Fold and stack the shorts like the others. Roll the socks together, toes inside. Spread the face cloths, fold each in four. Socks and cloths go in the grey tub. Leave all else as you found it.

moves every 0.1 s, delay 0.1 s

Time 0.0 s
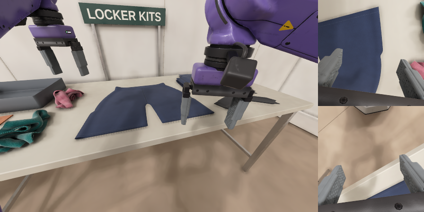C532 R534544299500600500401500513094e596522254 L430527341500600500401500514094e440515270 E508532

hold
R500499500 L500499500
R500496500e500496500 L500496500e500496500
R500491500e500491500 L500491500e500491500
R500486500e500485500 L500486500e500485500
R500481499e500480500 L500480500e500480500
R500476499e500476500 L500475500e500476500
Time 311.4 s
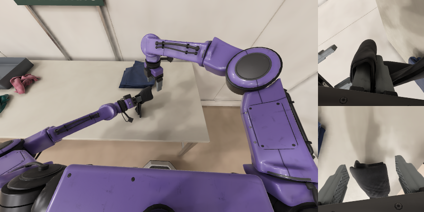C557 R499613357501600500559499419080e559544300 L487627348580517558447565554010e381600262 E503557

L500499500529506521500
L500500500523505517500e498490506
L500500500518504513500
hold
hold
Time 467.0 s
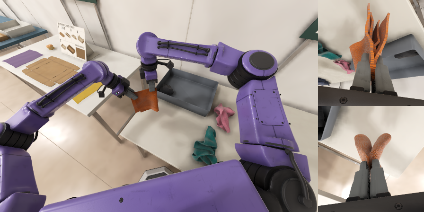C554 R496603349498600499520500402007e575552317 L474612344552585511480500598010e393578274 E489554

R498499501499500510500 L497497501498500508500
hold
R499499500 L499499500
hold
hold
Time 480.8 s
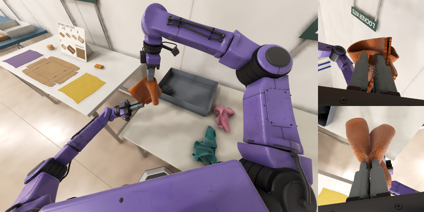C554 R495585349487599498519500402007e576546315 L483624343595476519480500598006e400621256 E489554

L500500500500500500495
hold
hold
hold
hold
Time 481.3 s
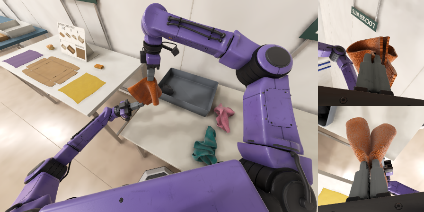C554 R495585349487599498519500402007e576546315 L483624343595476519480500598003e400621256 E489554

hold
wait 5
R501500499 L497498498499500505500
R501501499 L493496496498500510500
R501501499 L489494494497500514500
R501502499 L487492493497500515500
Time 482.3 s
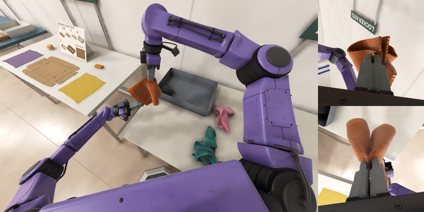C554 R495586349487599498519500402007e577546315 L481623342597484520480500598003e396617255 E489554

R502502498 L485491492497500515500e476476492
R502502498 L484489492497500515500
R502502498 L484488491497500515500
R502502498 L484486491497500515500
R502503498 L483486490497500515500
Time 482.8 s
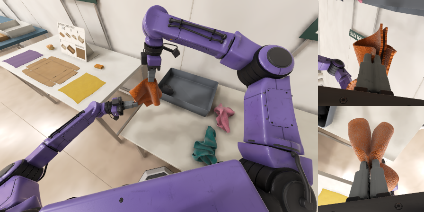C554 R496587349487599498519500402007e578546315 L475619338598506520480500598003e386606251 E489554

R503503498 L483485490497500514500
R503503498 L484484490497500515500
R503503498 L486483490497501515500
L488482490497501515500
R502503499 L489482491497500515500
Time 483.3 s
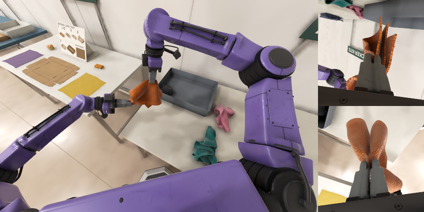C554 R497588348487599498519500402007e579546315 L468613334594527519480500598003e380594248 E489554

R502502498499499501500 L491482492497500515500
R502503498 L493482493497500516500
R502502497499500502500 L495481493497500516500
R502503498500500503500 L497479493496500517500
R502503498500500504500 L497477493496500517500
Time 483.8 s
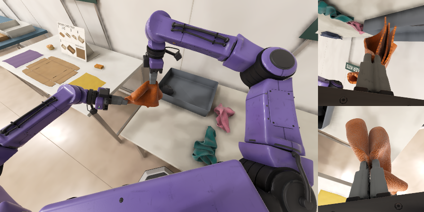C554 R497589347485599497520500402007e581547315 L465605331586548518480500598003e377583248 E489554

R502503498500500504500 L498475493496500518500e502478511
R502503497499500504500 L498474493497500518500e504480513
R502502497499500503500e507508501 L498473493497500518500
R502502497499500503500 L498472494497500518500
R502503497499500503500 L499472494496500518500
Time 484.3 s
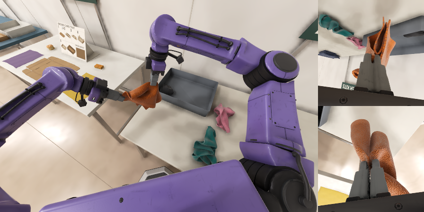C554 R498591346480598496519500402007e585550315 L464594328571569515480500598003e378575253 E489554

R501502498499500504500 L500473496496500518500
R502502498499500504497 L500474496496500518500
R503501498499499504500 L501475497497500517500
R503501498500500504509 L501477497497500517500
R503499499499500505500 L503479498497500515500
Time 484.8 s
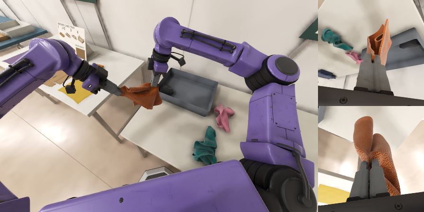C554 R499591345474597495520500402015e588552314 L464583327550586511480500598003e383563261 E489554

R503498500499500506514 L504481499497500514500
R504497500499500507500 L505482499497500512500
R505497501499500507510 L505482500497500512500
R506498501499500507500 L506483499498500511500
R507498501498500508500 L506482499498500512500
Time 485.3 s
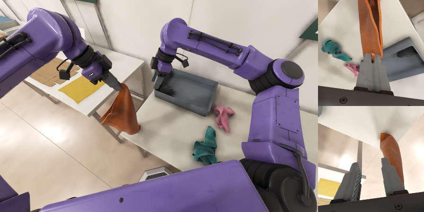C554 R501590346465594493519500402037e593555313 L466575327534594507480500598003e390552267 E489554

R511500502498500510500 L506481499498500512500e521478512
R516502503497500513500 L506480500498500512500
R523506503497500514500 L506479501498500512500
R528508503497500515500 L506478501498500512500
R531510503497500515500 L506478500498500512500
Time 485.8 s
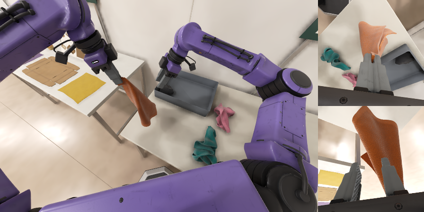C554 R509592347449585490519500402037e604562309 L469567327518598504480500598003e399542271 E489554

R531511502497500515500 L506479500498500512500
R529512501497500515500 L505482500498500512500
R526513500497500515500 L505484500497500511500
R521514498497500515500e524520478 L504488500498500510500
R517515497497500515500e521518479 L504491500498500508500
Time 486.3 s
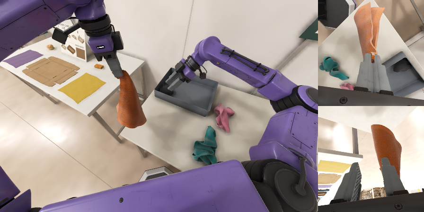C554 R519596347433573487519500402037e617570299 L471561327503600500480500598003e410531272 E489554

R513516495497500515500e517518480 L503494500499500507500
R510517494497500515500 L502495500499500506500
R509520493497500515500 L502495501499500505500
R508522492497500514500 L503496501499500505500
R508522492497500515500 L503497501499500504500
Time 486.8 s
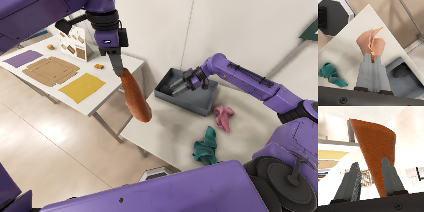C554 R524605344418555484519500402037e624577291 L472559327494600498480500598003e416528273 E489554

R507522493497500515500 L503497500500500504500
R506522493497500515500 L502497500499500504500
R505522494497500515500 L502497500499500505500
R505520494497500515500 L502498500499500505500
R504518495497500515500 L502498500499500505500
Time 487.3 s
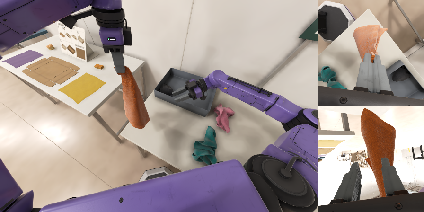C554 R526614342408536482519500402037e627581286 L473558327487599497480500598003e421525273 E489554

R503515495497500514500 L501499500499500504500
R501512496497500514500 L500498500499500504500
R500507498498500510500
hold
L500500500
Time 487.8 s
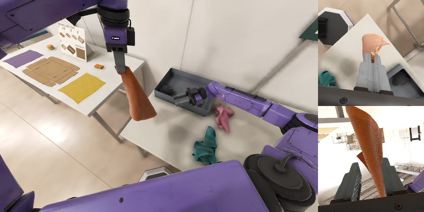C554 R527618341404521481519500402037e627584285 L473557327483598496480500598003e424523272 E489554

hold
hold
hold
hold
hold
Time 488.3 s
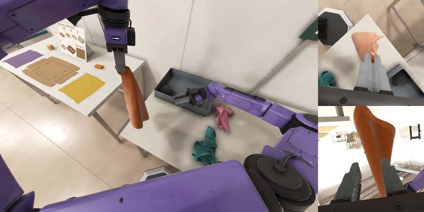C554 R527618341404521481519500402037e627584285 L473557327483598496480500598003e424524273 E489554

hold
hold
hold
hold
hold
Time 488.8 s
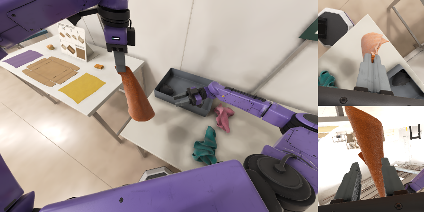C554 R527618341404521481519500402037e627584285 L473557327483598496480500598003e424524273 E489554

hold
hold
hold
hold
hold
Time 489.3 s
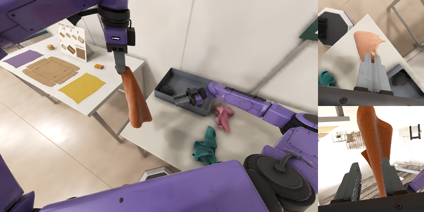C554 R527618341404521481519500402037e627584285 L473557327483598496480500598003e424524273 E489554

hold
hold
hold
hold
hold
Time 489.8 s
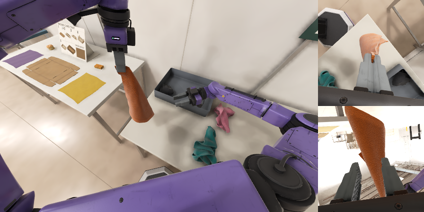C554 R527618341404521481519500402037e627584285 L473557327483598496480500598003e424524273 E489554

hold
hold
hold
hold
hold
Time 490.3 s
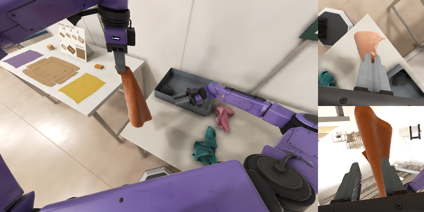C554 R527618341404521481519500402037e627584285 L473557327483598496480500598003e424524273 E489554

hold
hold
hold
hold
hold
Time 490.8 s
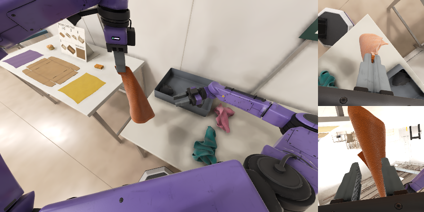C554 R527618341404521481519500402037e627584285 L473557327483598496480500598003e424524273 E489554

hold
hold
hold
hold
hold
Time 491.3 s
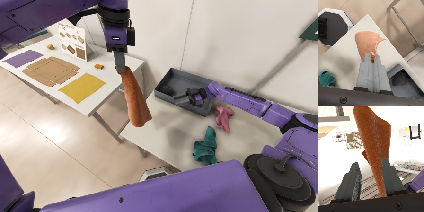C554 R527618341404521481519500402037e627584285 L473557327483598496480500598003e424524273 E489554

hold
hold
hold
hold
hold
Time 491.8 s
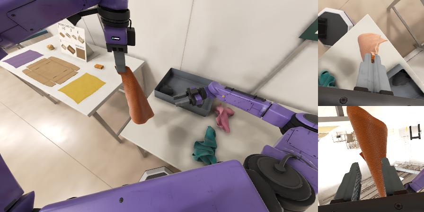C554 R527618341404521481519500402037e627584285 L473557327483598496480500598003e424524273 E489554

hold
hold
hold
hold
hold
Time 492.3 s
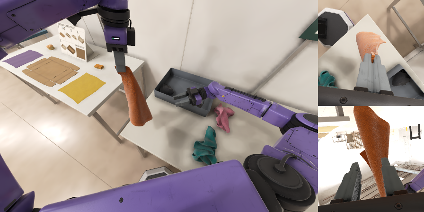C554 R527618341404521481519500402037e627584285 L473557327483598496480500598003e424524273 E489554

hold
hold
hold
hold
hold
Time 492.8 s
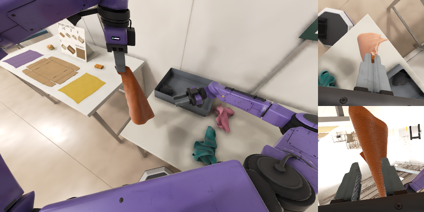C554 R527618341404521481519500402037e627584285 L473557327483598496480500598003e424524273 E489554

hold
hold
hold
hold
hold
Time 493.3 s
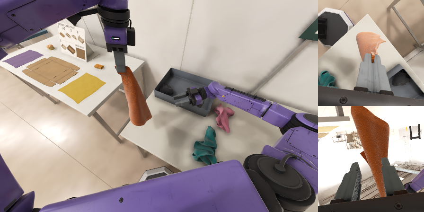C554 R527618341404521481519500402037e627584285 L473557327483598496480500598003e424524273 E489554

hold
hold
hold
hold
hold
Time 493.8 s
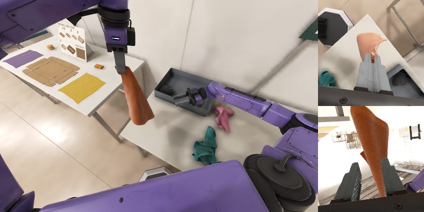C554 R527618341404521481519500402037e627584285 L473557327483598496480500598003e424524273 E489554

hold
hold
hold
hold
hold
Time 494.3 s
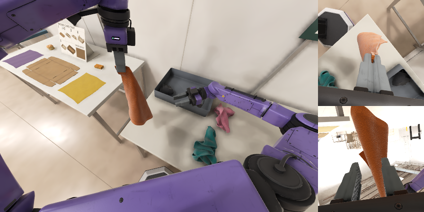C554 R527618341404521481519500402037e627584285 L473557327483598496480500598003e424524273 E489554

hold
hold
hold
hold
hold
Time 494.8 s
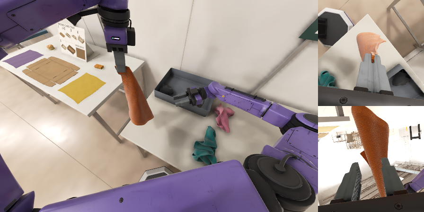C554 R527618341404521481519500402037e627584285 L473557327483598496480500598003e424524273 E489554

hold
hold
hold
hold
hold
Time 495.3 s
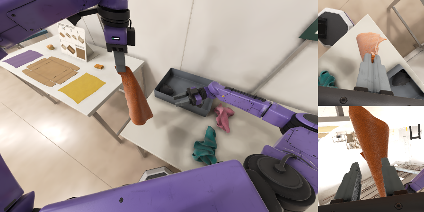C554 R527618341404521481519500402037e627584285 L473557327483598496480500598003e424524273 E489554

hold
hold
hold
hold
hold
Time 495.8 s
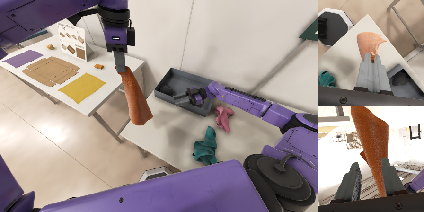C554 R527618341404521481519500402037e627584285 L473557327483598496480500598003e424524273 E489554

hold
L500500500500501500500
L500500500500505500500
L499500499500509500500e495507504
L499500499500513500500
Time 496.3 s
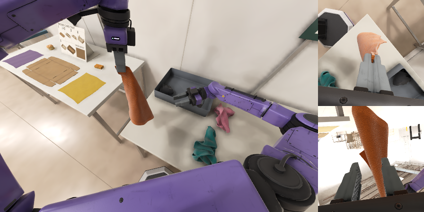C554 R527618341404521481519500402037e627584285 L473557327483598497486500599003e424524273 E489554

L498501499500514499500e494505502
L499501500500515499500
L499501500500515499500
L499501500500515500500
L499501499500515500500
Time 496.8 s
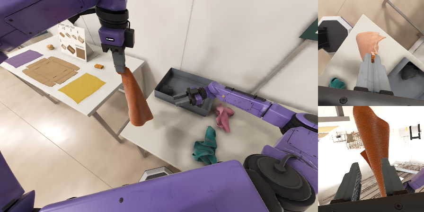C554 R527617341404521481519500402037e627584285 L473557327484599500505500600003e421526274 E489554

L498502500500515500500
L498502499500516499500
L498502499499516499500
L498502499500515499500e493504500
L498501500500515499500
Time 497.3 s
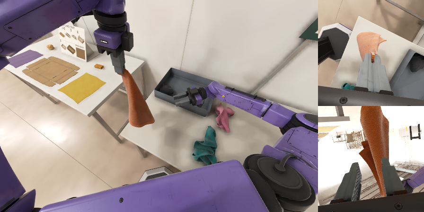C554 R527617341404521481519500402037e627584285 L472558327485599504528500596003e418529275 E489554

L499502500500515500500
L499502499500515499500
L498502499500515499500
L498502499500515499500
L498502500499515500500
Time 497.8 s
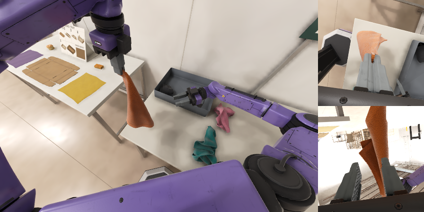C554 R527617341404521481519500402037e627584285 L471559327487599507546500589003e415532275 E489554

L498502500499515500500e494504500
L498502500500515500500
L498502499500516499500e493503498
L498502499500517499500
L498502499499517499500
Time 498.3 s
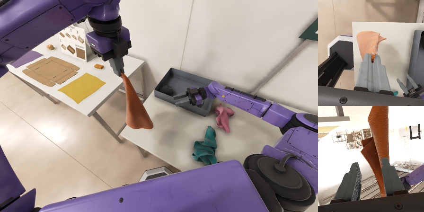C554 R527617341404521481519500402037e627584285 L471560327489599509564500577003e412534275 E489554

L498502499499518499500
L498502499499518500500
L498502500499518500500e495505501
L498502500499518500500
L498502499499518499500
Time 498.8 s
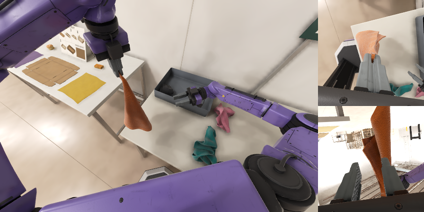C554 R527617341404521481519500402037e627584285 L470561327492599510581501558003e410536276 E489554

L498503499499518499500
L498503499499518499500
L498503500499518500500e496504500
L498503500499518500500
L498503499499518500500
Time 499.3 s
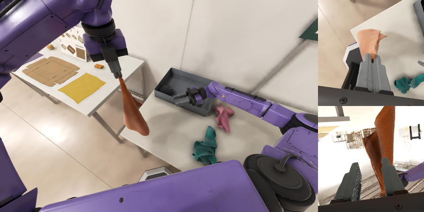C554 R527617341404521481519500402037e627584285 L469562327495599510593501536003e408540276 E489554

L498503499499518499500
L498504499499517499500
L498504500499517499500
L499504500499516500500e497504500
L499505500499515500500e497503500
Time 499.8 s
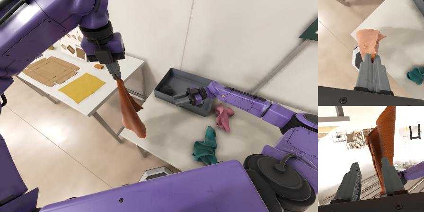C554 R527617341404521481519500402037e627584285 L468564326499600509599500512003e406543277 E489554

L499506499499511500500
L499508499
L499510499
L499512500
L499512500
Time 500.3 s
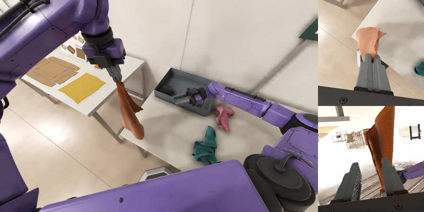C554 R527618341404521481519500402037e627584285 L468568326500600509600500502003e405546278 E489554

L499511500
L499508499
L500506499
hold
hold
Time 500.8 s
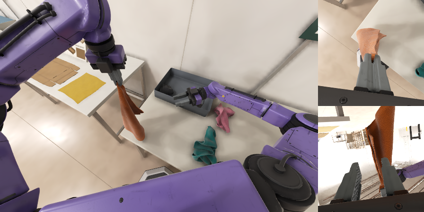C554 R527618341404521481519500402037e627584285 L468571326500600509600500502003e404548278 E489554

L500500500
hold
hold
hold
hold
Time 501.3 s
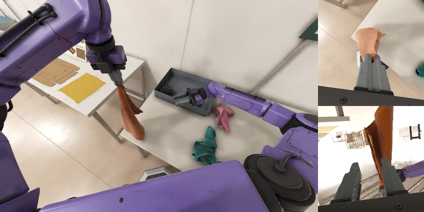C554 R527618341404521481519500402037e627584285 L468571326500600509600500502003e404548278 E489554

hold
hold
hold
hold
hold
hold
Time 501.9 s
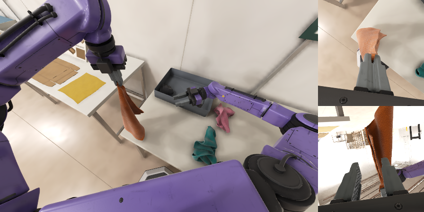C554 R527618341404521481519500402037e627584285 L468571326500600509600500503003e404548278 E489554

hold
hold
hold
hold
hold
